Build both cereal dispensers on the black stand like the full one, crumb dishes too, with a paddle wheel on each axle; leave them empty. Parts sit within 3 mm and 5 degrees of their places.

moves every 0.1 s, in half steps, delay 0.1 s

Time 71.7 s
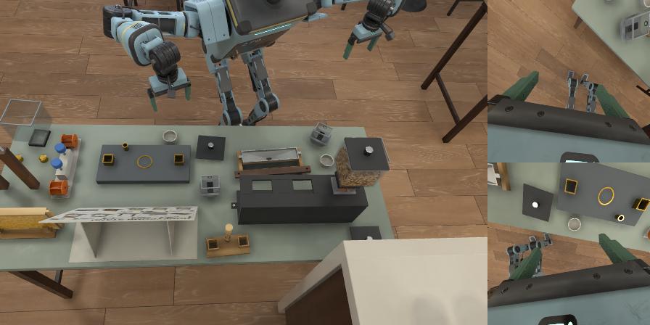C560 R457744446500600500411500453110e409708503 L631734514500600500411500454110e669701577

hold
R495508509e495492516 L496506491498504499500
R485520524e489484538 L491514476497510498500
R476536544e485470566 L486526458495520497500
R465552561e483464590 L480536441490528497500
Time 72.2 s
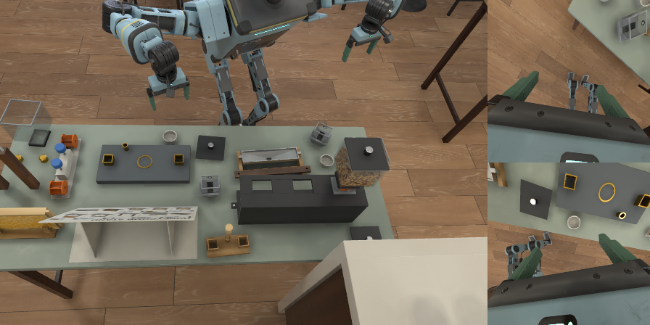C560 R455749451500600500412500453110e407704511 L629737509501600497408500461110e669702573

R464558563498504499500 L477542430489530495500
R473558552497508498500 L475544426487532494495
R499548509493512496500 L471546424486534496500
R535530451489514495500 L471544424487532499489
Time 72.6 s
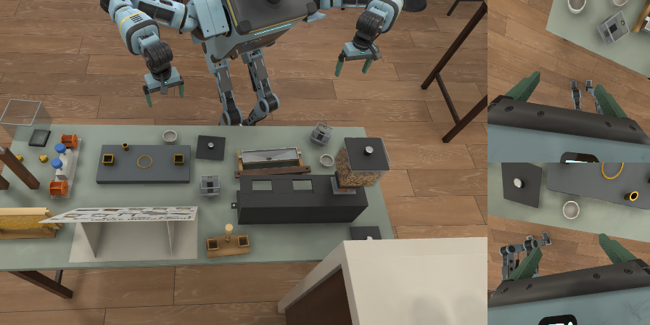C560 R450760460502600496409501458110e405700526 L623747493502599488401500485105e666705561

R555520417487516494500 L471546424487532499500
R559516407487514494490 L470546426487532499496e483522455
R558514409489512495500e516578397 L468544429487534499500e484520457
R558514409489512495487e522608394 L468544429486534501500
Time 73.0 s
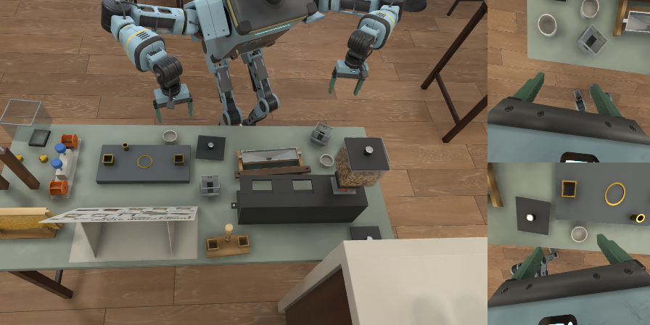C560 R462764441505599487405500468100e407712505 L615757477498598478401500511090e662710551

R556514412486512496500 L469544432487530502500
R550512418488512497500e549630408 L473542437489528503500
R546512420488512497500 L474540442489528503500
R551510416488510497500 L472542446488528504500
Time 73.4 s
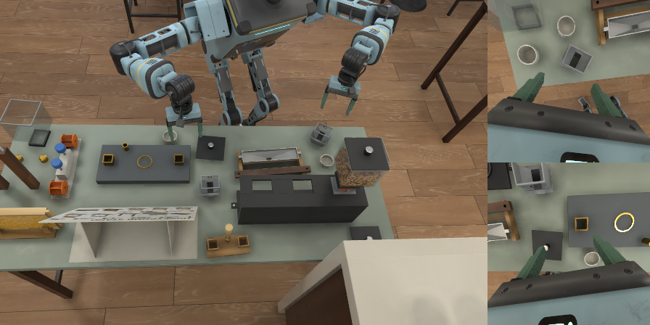C560 R474767422506597478403500477090e417739484 L608766463490595471406500533090e657718542

R556514412488510497500 L475542449490526505500
R557516411487512499500 L482534461493520503500
R554518411487512499500 L487522476495514501500
R547516419489510498500 L493510489
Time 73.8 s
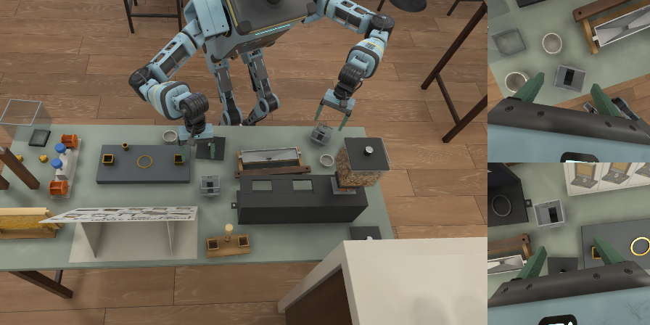C560 R486771402505595469401500485090e435751470 L604773454482593468412500548090e654724537

R539516432489508498500
R528514449491506499500
R516510465493504500500
R506504483
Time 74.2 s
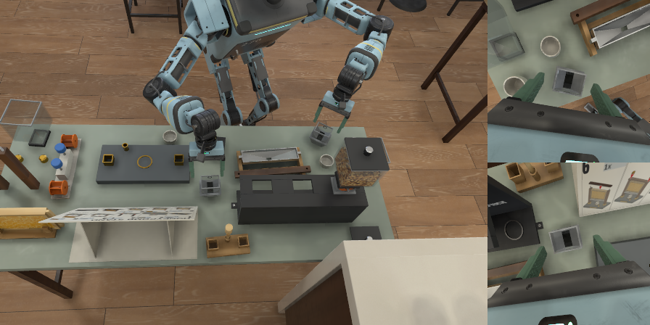C560 R493773391504593463400500490090e445754465 L604774453482593468412500548090e654724537

hold
hold
R505518496500498500500
R511538493
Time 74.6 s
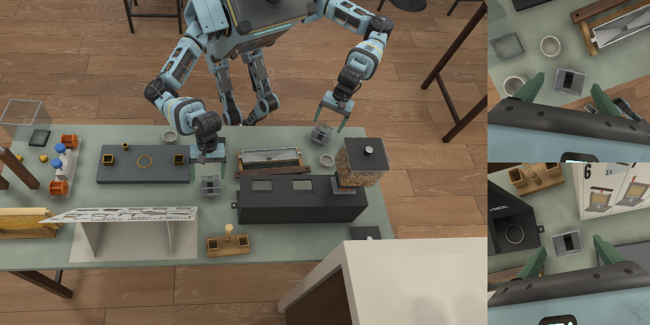C560 R493775390504593463401500490090e445754465 L603774454482593467412500548090e654724537

R510548495500498500500
R505544496e493510507
R501540498
R498532499
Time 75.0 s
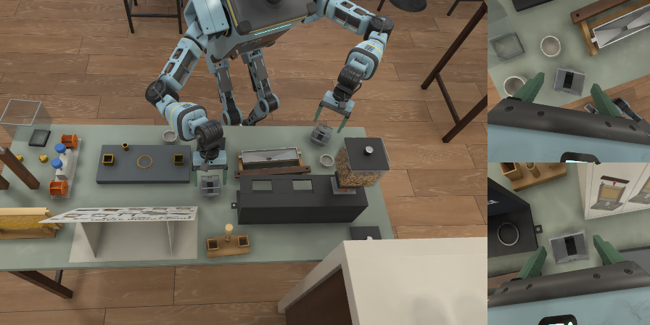C560 R495785389504593463401500489090e445757466 L603774454482593467412500548090e654724537

R500520500
R500506500
R500500500
hold
R500500500500500500493 L500504500
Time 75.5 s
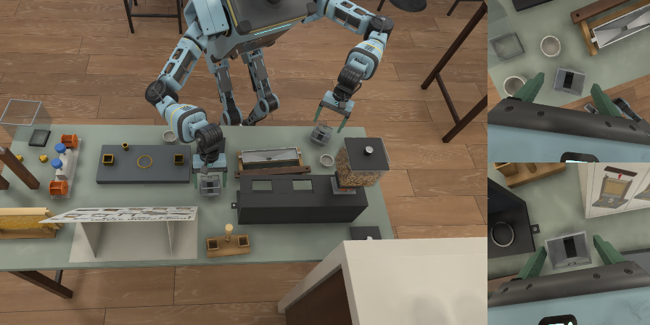C560 R495787389504593463401500489090e445758466 L604774454482593468412500548090e654724537

L494518499
L489534498
R500500500500500500493 L491542499499502502500e499516497
L496544500
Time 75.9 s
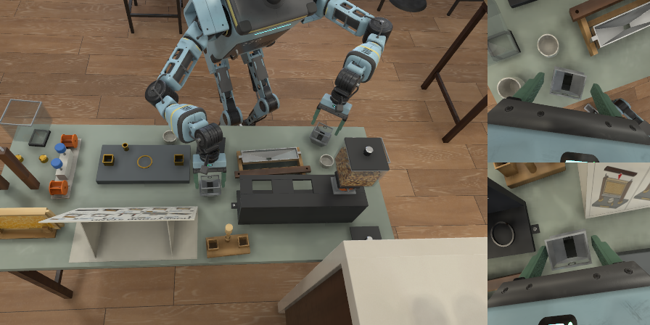C560 R495788389504593463401500489076e445758466 L602780453481593467413500549090e653727536

R500498500500500500493 L499538502498500499500
L499534502
R500500500500500500493 L500518500
hold
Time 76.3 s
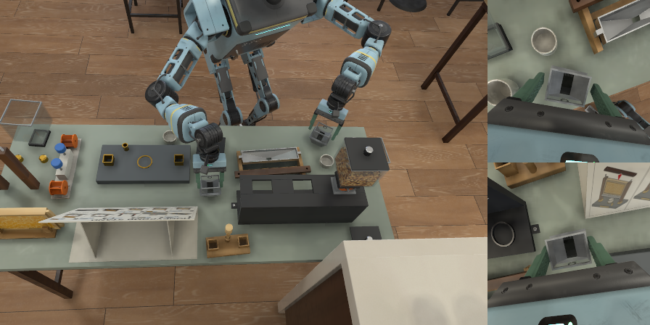C560 R495787389504593463401500489065e445758466 L602787453482593467413500549090e653731536

R500502500500500500493
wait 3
L500502500500500500493
hold
L500500500500500500493
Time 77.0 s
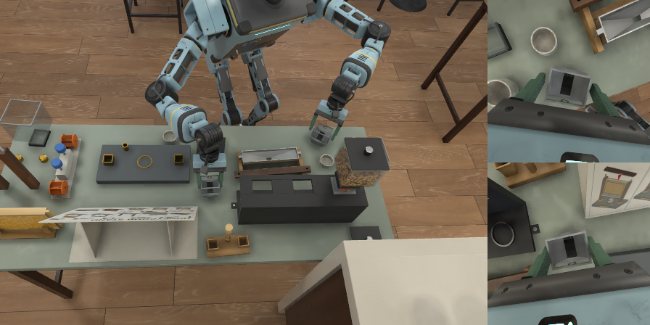C560 R495787389504593463401500489065e445758466 L602787453482593467413500549083e653731536

L500500500500500500493
L500500500500500500493
L500500500500500500493
L498500499500500500493
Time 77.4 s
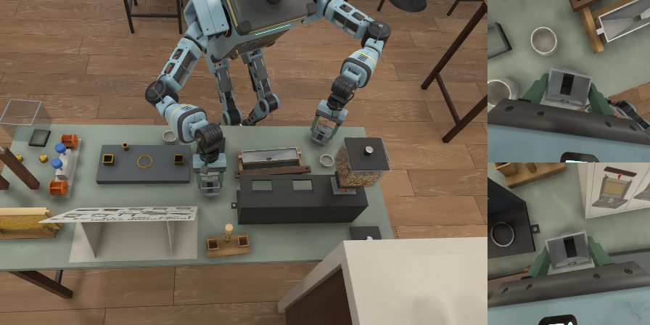C560 R495787389504593463401500489065e445758466 L602787453482592467413500549069e654731536

L498500499500500500493
L500500500500500500493
hold
R500492500 L500488500
R500474500 L500466500500496500500
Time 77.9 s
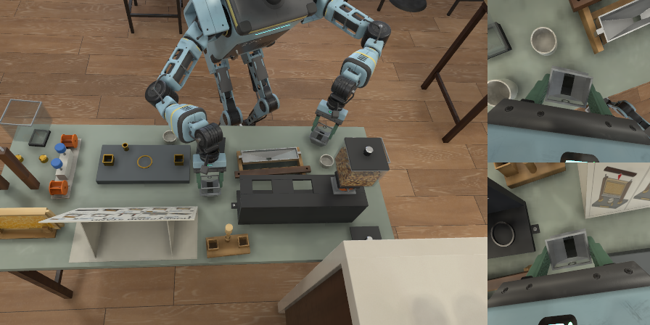C560 R495787389504593463401500489065e445758466 L602787453482593467413500549066e653730536

R508452510500494500500 L502452513500486500500
R524436526500486500500 L505452531500474500500e517466522
R542432539500480500500 L505460553500466500500e526464534
R555442548500480500500 L507470572500464500500e529466541
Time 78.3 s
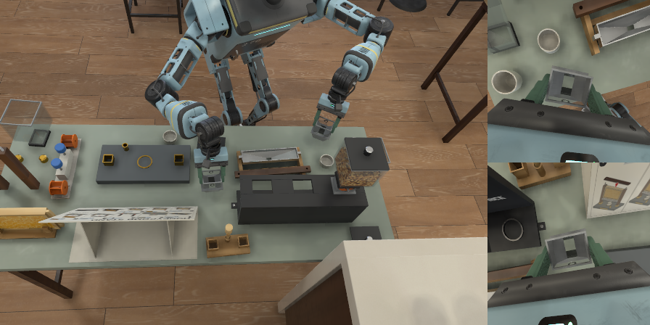C560 R498776392507593463402500482065e446755464 L602777458487592464407500536065e657724540

R568456551500480500500 L508476582500464500500e532472548
R577466547502480501500 L510478588500464500500e532476548
R583474544502482501500e540488480 L506482579502470501500e524482541
R587480541500482500500e538486481 L504488559502478501500e517486527
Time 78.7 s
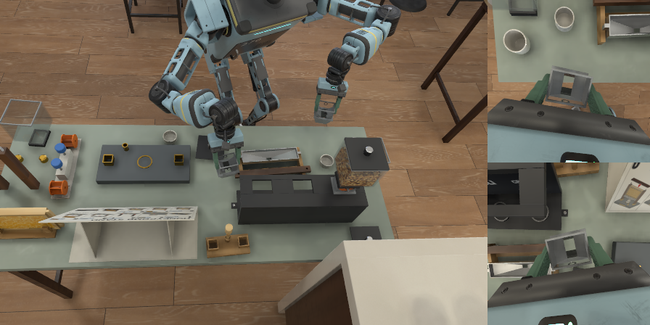C560 R514767403512593465406500467065e453752461 L604772477497592462400500509065e663718550

R582484538500484500500e539482482 L502494534502486501500
R574484533501486498500e535478484 L502498513
R562490526501488498500e533484488
R545494518500492500500
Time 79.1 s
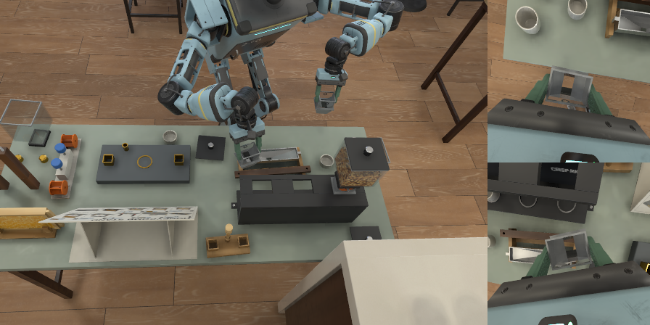C560 R532763411516593466410500456065e461749457 L605771483499593463400500501065e665717553

R526496511500494500500
hold
hold
hold
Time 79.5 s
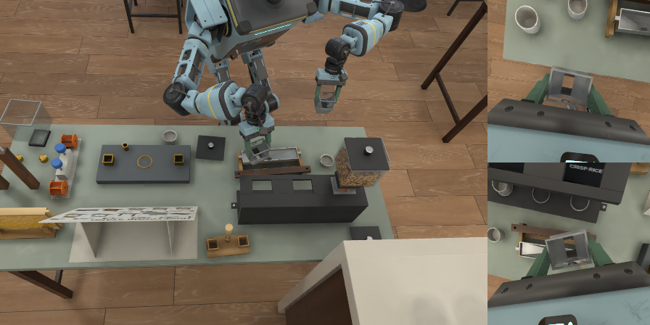C560 R536762413517593467412500453065e464748456 L605771483499593463400500501065e665717553

hold
R500496500 L500496500e499508497
R500484500e508498502 L499484502e502516497
R500468500498500499500e514490504 L499470502e501516498
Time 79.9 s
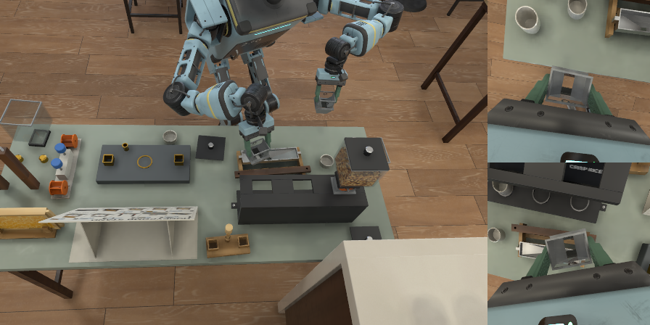C560 R536761413517593467412500453065e464748456 L605769483499593463400500501065e665719552

R502456501e514478504 L500458500498500499500e498508496
R500452500e515472502 L500452500e496502495
R500460500e511474505 L500460500e495496497
R500462500e509470505 L500462500e494488499
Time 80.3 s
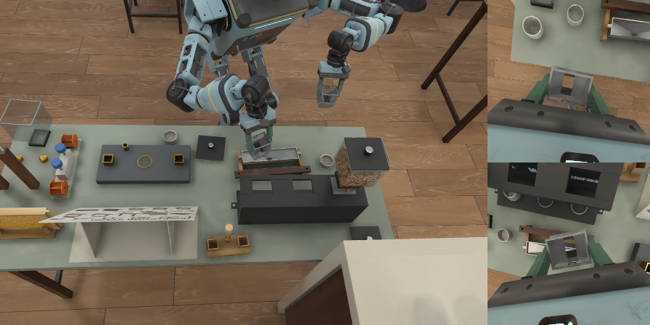C560 R536751413518592466412500453065e467743457 L605759483500592462400500501065e664720552

R500458500e509466505 L500460500e494484499
R499458502e506466506 L500460500e494482499
R500460500e506466506 L500460500e493480500
R500460500e506466506 L499460502e493478500
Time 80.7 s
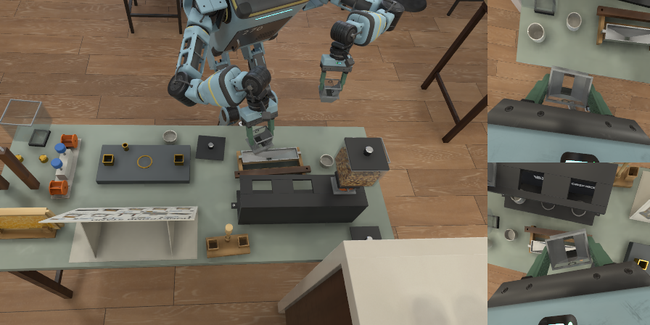C560 R536741413518592466412500453065e469735458 L605750483500592462400500501065e663715552

R500464500e505468508 L499464502e493480500
R500464500e505466508 L500464500e492482502
R500460500e506466509 L500460500e490482501
R500464500e508468510 L499464502e487486502
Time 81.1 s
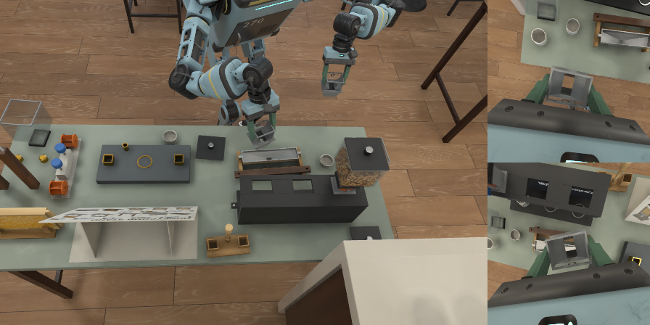C560 R536733413518592466412500453065e470727460 L605741483500592462400500501065e661711552

R500476500e506472513 L499476502502500501500e488490504
R500494500e504486512 L500492500e488504504
R500504500502500501500e505500508 L500504500e491516499
hold
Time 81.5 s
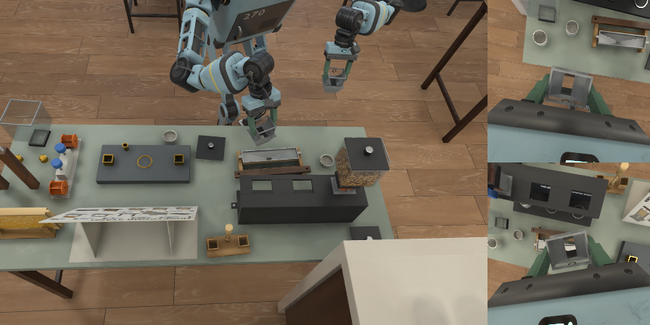C560 R536730413517593467412500453065e472724462 L605739483499593462400500501065e659712553

hold
L500494500500500500500
hold
B503500496
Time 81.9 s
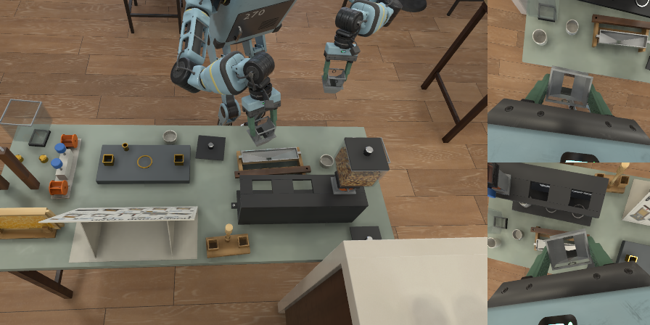C560 R536730413517593467412500453065e472724462 L605739483500593463400500501065e659712553

B512500485
B524500470
B536499455
B545498443
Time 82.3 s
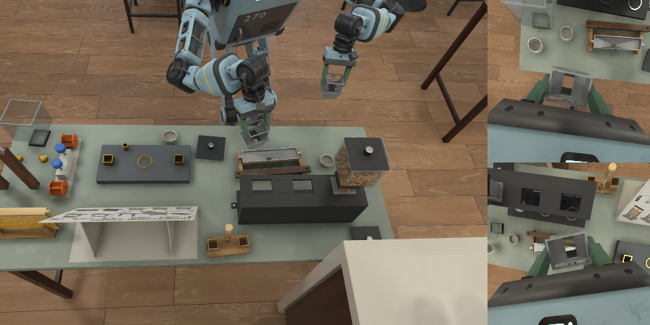C560 R526730405514593465408500461065e466724459 L601739469496593462400500509065e660712534

B552497435
B554497431
B554497431
B550497436
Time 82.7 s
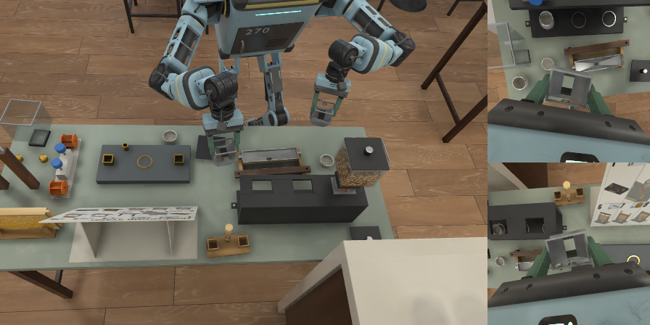C560 R498730386507593463402500480065e450724453 L584739434489593465404500530065e656712486

B544497444
B535498456
B523499470
B511500485
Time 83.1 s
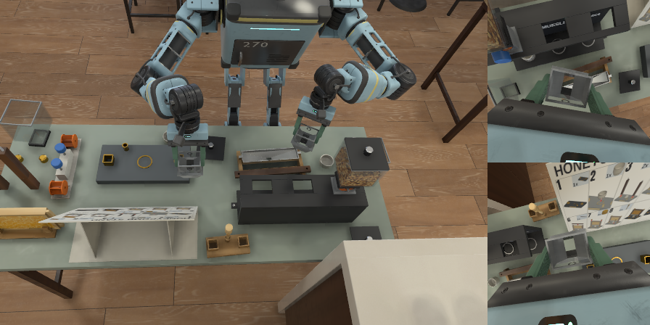C560 R477731377502593463400500494065e439724450 L569739412484593467410500543065e647712454

hold
hold
hold
hold
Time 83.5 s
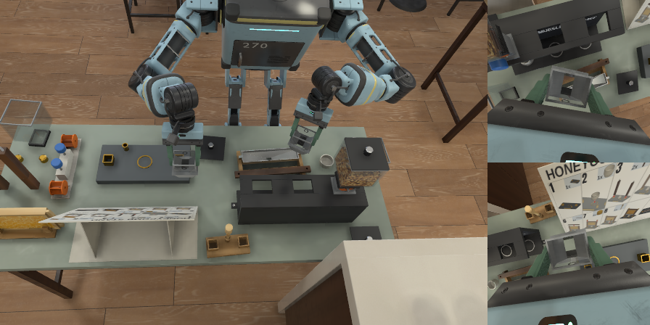C560 R476730378502593463400500495065e439724450 L568739413484593466410500543065e647712453

hold
R500500500
hold
hold
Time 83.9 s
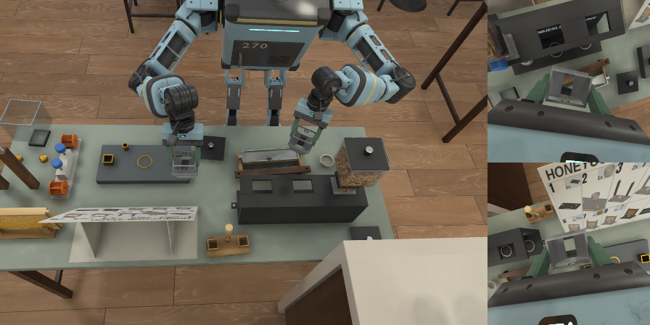C560 R476730378502593463400500495065e439724450 L568739412484593466410500543065e647712453

hold
R520504498e502494497
R543508496e508486491
R570510493497498501500e514476485
R590512494e524472480
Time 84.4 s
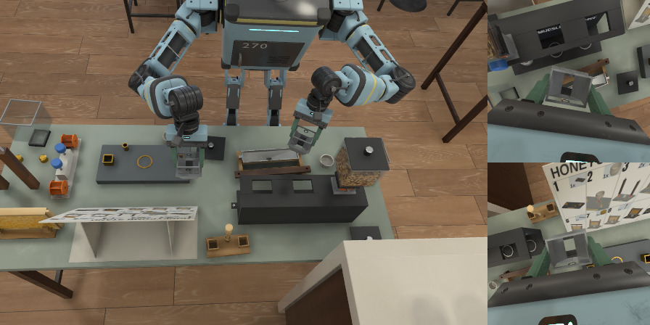C560 R483732377501593463400499495065e440721448 L568739412484593466410500543065e647712453

R596514496e543484475
R600514498e560498475
R600514500e568502476
R599514502e571502480
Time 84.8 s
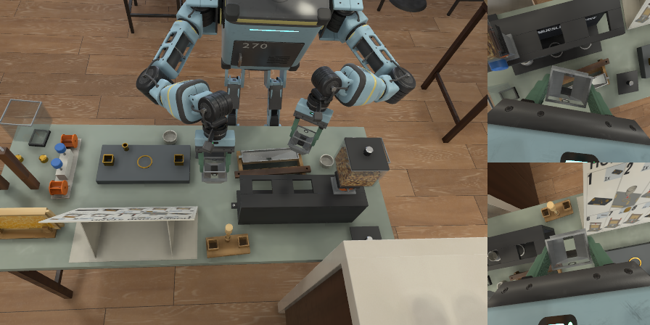C560 R504735376502592462400499494065e453719442 L568739412484593466410500543065e647712453

R601516503501500498500e573502481
R600514505e575500485
R593518505500502500500e572500490
R582518503
